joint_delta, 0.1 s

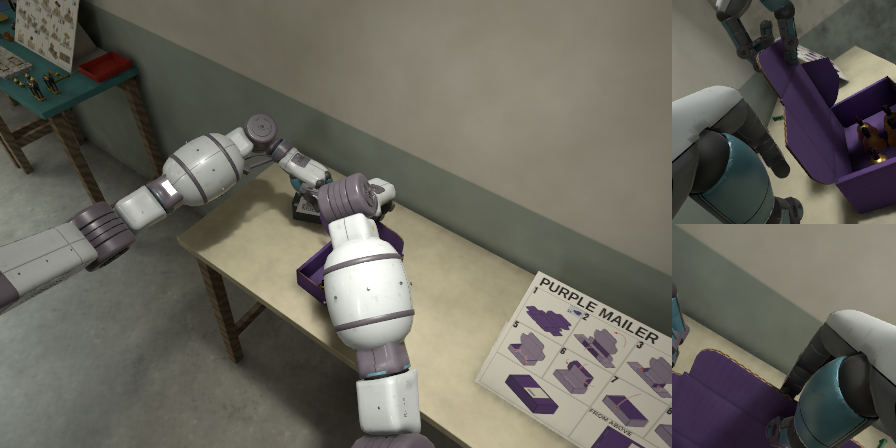R joints 70 16 -48 94 17 -85 45, 829 23 1026, 15 1 -99, 99 5 15, 5, tips 21 40 154, 24 77 155, 9 54 93. L joints 66 27 -27 59 96 -76 -75, 857 192 936, 13 -39 -91, -19 89 -41, 12, tips 22 -36 153, 23 -81 154, 8 -55 92. Torso joints 514. Base. Camera 224 -346 1809, 52 41 -75, 64 -76 3

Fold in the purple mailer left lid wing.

R500499499499498502501501t500498500i501496500m500500499 L500500500499500500500499t500500500i500500500m500500500
